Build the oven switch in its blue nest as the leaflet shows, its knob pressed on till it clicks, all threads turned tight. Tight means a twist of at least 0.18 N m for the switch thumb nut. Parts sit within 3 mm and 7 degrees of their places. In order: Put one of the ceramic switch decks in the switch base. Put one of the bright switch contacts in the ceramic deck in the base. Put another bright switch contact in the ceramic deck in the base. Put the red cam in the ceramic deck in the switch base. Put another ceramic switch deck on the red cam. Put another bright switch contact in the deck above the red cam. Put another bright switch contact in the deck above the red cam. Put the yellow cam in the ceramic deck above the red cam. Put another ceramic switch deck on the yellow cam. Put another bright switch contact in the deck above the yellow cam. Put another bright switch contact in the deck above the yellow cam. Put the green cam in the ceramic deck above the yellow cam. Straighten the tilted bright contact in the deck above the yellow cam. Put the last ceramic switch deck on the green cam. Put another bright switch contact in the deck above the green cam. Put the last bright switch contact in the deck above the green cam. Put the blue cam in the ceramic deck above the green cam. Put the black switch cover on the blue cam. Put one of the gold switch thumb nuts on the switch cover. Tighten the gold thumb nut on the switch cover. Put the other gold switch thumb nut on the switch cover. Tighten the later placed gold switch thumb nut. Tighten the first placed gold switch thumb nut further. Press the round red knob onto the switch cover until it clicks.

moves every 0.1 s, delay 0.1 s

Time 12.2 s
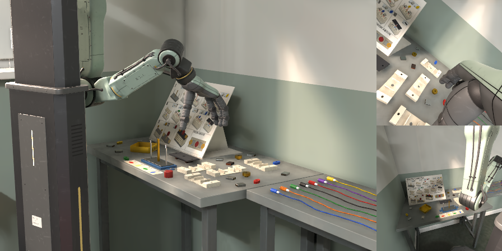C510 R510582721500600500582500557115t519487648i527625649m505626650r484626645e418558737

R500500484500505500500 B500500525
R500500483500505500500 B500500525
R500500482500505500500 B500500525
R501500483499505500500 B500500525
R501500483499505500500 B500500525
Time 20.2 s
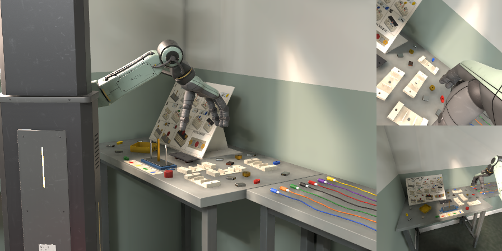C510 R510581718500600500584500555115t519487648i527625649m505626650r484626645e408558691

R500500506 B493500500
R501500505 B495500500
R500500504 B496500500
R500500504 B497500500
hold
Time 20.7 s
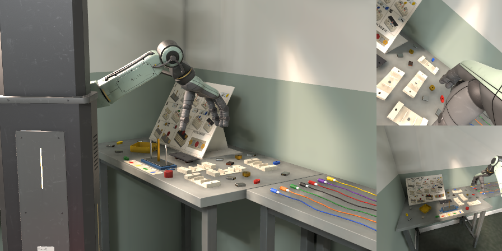C510 R510581718500600500584500555115t519487648i527625649m505626650r484626645e409558688

hold
hold
R510507510
R521514520
R530520528
R535523533
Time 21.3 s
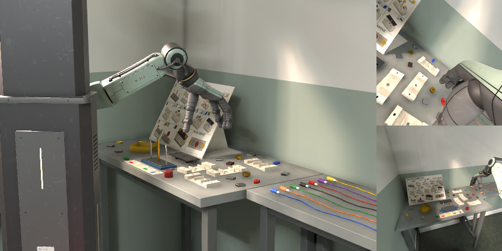C510 R514585722500600500584500555115t519487648i527625649m505626650r484626645e412558688

R536524536
R536524536
R535524534
R534523533
R529519528501500499500
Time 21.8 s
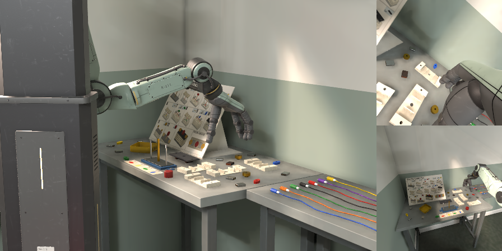C510 R533598741499600499584501555115t519487648i527625649m505626650r484626645e430555694

R522514521
R512507512
hold
hold
hold
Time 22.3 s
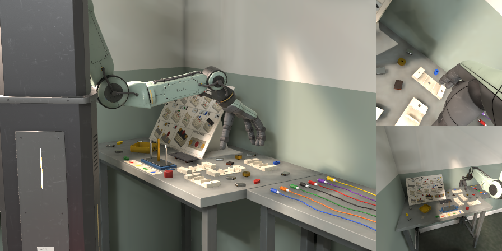C510 R543604750499600500584501555115t519487648i527625649m505626650r484626645e440552699

hold
hold
Re500504500
Re501507500
R500499500e501509500
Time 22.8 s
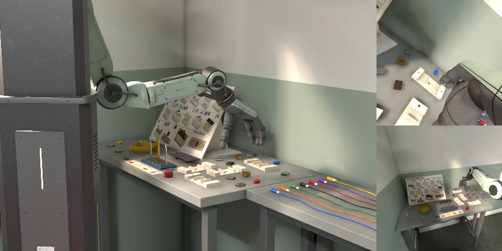C510 R543604750500600500584500555115t519487648i527625649m505626650r484626645e440553699

Re501510500
Re502513501
Re502515501
Re503516501
Re503517501
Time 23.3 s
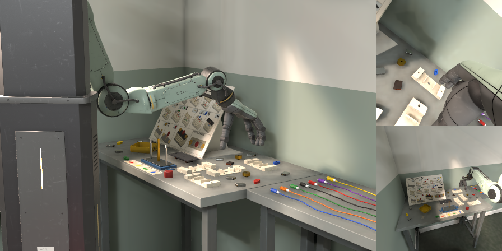C510 R543604750500600500584500555115t519487648i527625649m505626650r484626645e441559699

Re504518501
Re504519502
Re505519502
Re505519502
Re506518502
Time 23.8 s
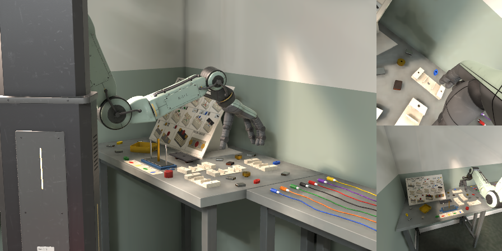C510 R543604750500600500584500555115t519487648i527625649m505626650r484626645e443570700

Re506518502
Re507518502
Re507518503
Re507518503
Re507516503
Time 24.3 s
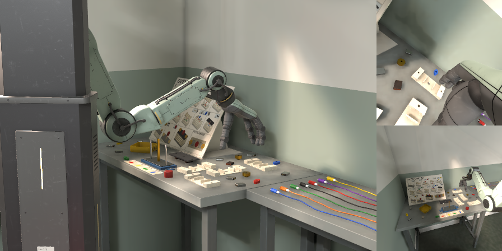C510 R543604750500600500584500555115t519487648i527625649m505626650r484626645e446580701

R500500500e506513502
Re505511502
Re504509502
Re504507501
hold
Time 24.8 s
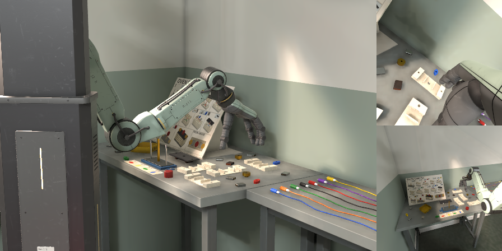C510 R543604750500600500584500555115t519487648i527625649m505626650r484626645e449587702

R500501500e502504501
hold
hold
hold
hold
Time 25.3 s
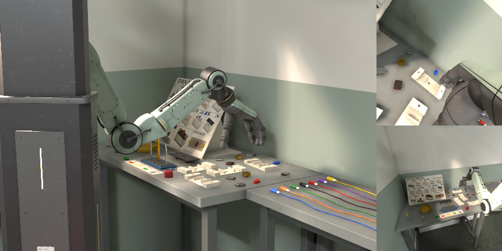C510 R543604750500600500584500555115t519487648i527625649m505626650r484626645e450588703

hold
Ri501500500r500497500
Ri502500500m501500500r500471500
Ri503500500m502500500r501436480
Rm503500500r502433450
Rr503458443
Rr502487462
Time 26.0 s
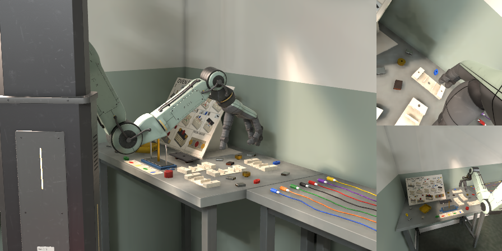C510 R543604750500600500584500555115t519487647i530625649m507626650r485560622e450588703

hold
Rr500500493
R498500497t500502501i500495501m500498500r500501495
R491503486t500505501i500492501m500494500
R484507473t500508501i500490500m500491500
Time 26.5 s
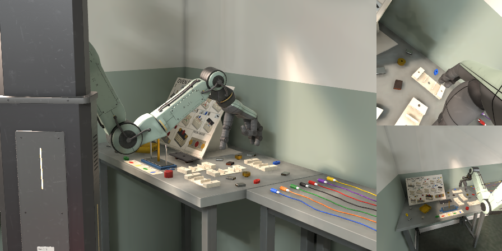C510 R542604750500600500584500555115t519487648i530623650m508625650r487548581e450589703

R477511463t500510501i500490500m500490500
R473512457t500509501i500490500m500490500
R472513454t500506500i500490500m500490500
R473513454t500504498i500490500m500490500
R473513456t500503498i500496500m500489500
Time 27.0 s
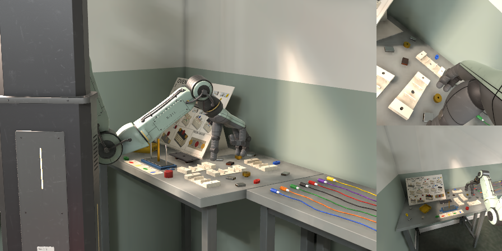C510 R530610729500600500584499555088t520501650i530606650m508610650r487549580e434595693

R474512458t500506500i500496500m500495500
R478510464t500509500m500496500
R484508473t500505500
R492505486t500504500
Rt500501500
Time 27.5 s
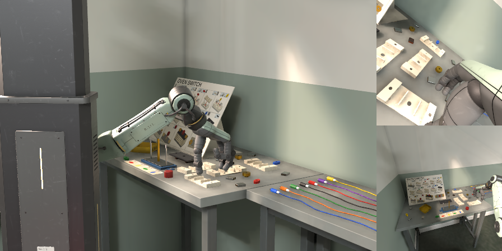C510 R518615709501600501584499555070t520510649i530599650m508600650r487549580e419597688

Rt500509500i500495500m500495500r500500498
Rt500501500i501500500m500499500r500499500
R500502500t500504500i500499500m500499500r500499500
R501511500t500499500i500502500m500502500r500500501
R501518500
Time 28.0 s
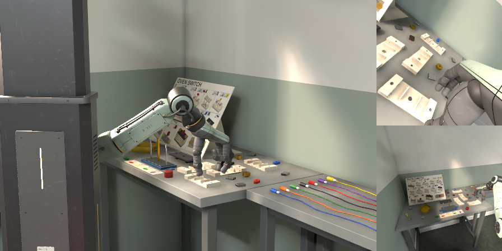C510 R517616708500600500584500555064t520514649i531597650m508597650r487548580e418597687

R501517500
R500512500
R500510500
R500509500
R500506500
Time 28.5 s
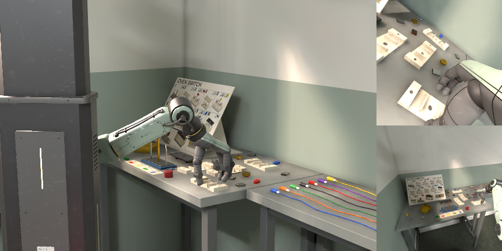C510 R518624708500600500584500555065t520514649i531598650m508598650r487548580e415598687

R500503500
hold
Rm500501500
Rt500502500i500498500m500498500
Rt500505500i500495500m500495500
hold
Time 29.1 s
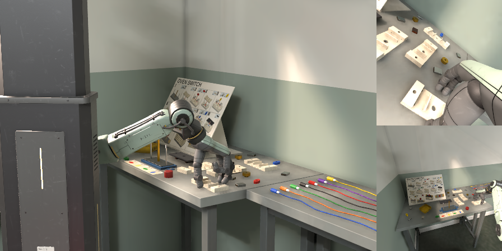C510 R518626708500600500584500555064t520515649i531597650m508597650r487548580e415598688

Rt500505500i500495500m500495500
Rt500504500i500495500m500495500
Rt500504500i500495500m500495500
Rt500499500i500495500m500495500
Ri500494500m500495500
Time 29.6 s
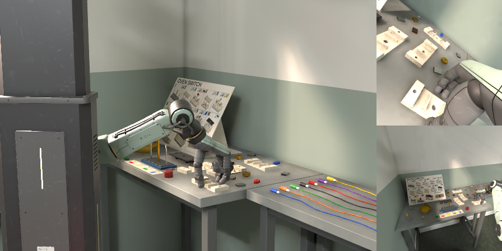C510 R518626708500600500584500555052t520519649i531590650m508589650r487548580e415598688

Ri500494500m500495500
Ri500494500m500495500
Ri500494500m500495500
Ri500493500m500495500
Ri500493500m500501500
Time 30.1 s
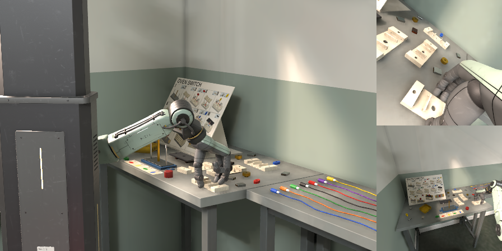C510 R518626708500600500584500555046t520517649i531582651m508582650r487548580e415598687

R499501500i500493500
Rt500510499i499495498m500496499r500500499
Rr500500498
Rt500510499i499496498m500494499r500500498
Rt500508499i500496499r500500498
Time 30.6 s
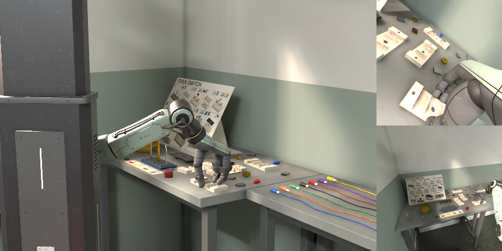C510 R518625708500600500584500555036t519522648i530576649m508579650r487548578e415598687

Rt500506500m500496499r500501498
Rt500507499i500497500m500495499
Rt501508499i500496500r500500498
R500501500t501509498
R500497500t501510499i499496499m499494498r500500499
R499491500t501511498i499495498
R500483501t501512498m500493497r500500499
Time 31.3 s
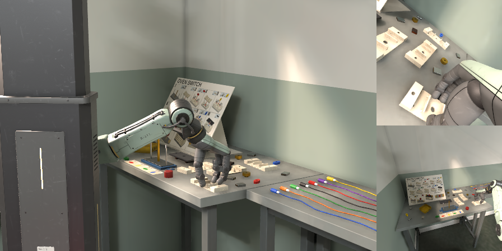C510 R518625708500600500584500555034t520524648i531575650m508578650r487549575e415598687

R499477502
R494467509t501514497i499494498m500492497
R488460519501499500500t502516497r500501499
R480463531501498500500
R472471541t502518497i499493498m499491496
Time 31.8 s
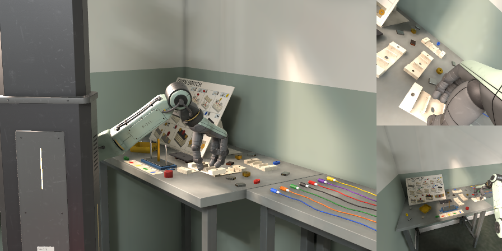C510 R515610712500600501583499555033t518524648i530574649m509578650r487549574e419597688

R468481547501498500500
R468488549t503520496i499492498m499490496r500500499
R468492548502498500500
R469495546t503522495i499491497m499489495
R470496545502498501500
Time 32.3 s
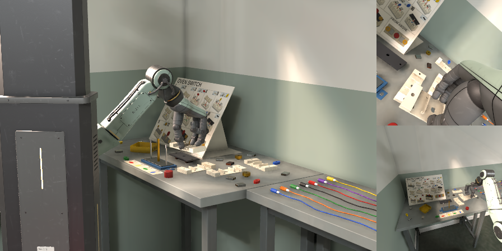C510 R499600737501600502582498558033t518524649i530574650m508578650r487550573e414598689

R471495544t503524494i499490496m499488495r500500499
R472495542501498500500
R473496541t504526494m499487495
R479498533
R486502522502499501500t504528493i499488496m499486494r500501499
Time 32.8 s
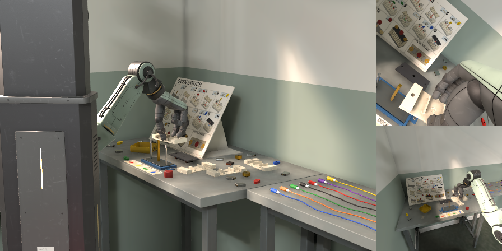C510 R483598760501600503580497560033t518524649i530574649m508578650r487550572e414598692

R493504511
R497502504t504530492m499485494
R499500500500500500500
Rt504532491i498487495m499484493r500500499
hold
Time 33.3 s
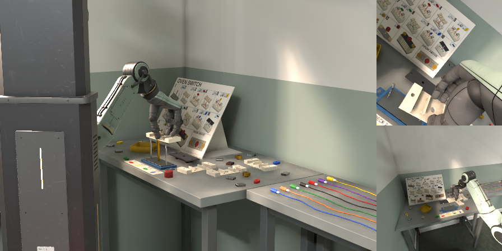C510 R478599766501600504580497560033t518524649i530574649m508578650r487551571e414598692

R501487500t505533491i498486495m499483493
R501467500t505534490i498485495
R508467488t505535489m499482492r500500499
R519483469499500501500t505536489i498484494
R526496456t505537489
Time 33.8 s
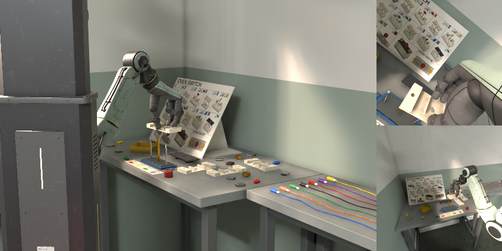C510 R480589764501600504580497560033t518524648i530574650m508578650r487551570e419597698

R527501453498500500500t505538488i498483493m499481491
R527504454498500500500
R527505455498500500500t506540487i498483493m499480491r500501499
R527505456498500500500
R523505464t507542486i498482493m499479490
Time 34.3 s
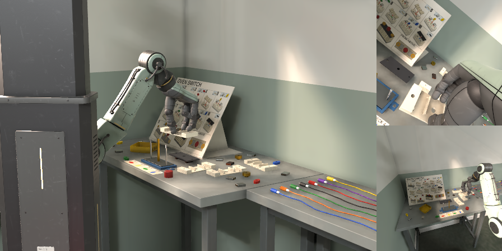C510 R494589740500600502580499560032t516524648i530573649m508578650r487551569e422597693

R516506475
R508512487498501500500t507543485
R502518495
R506517492
R513513482
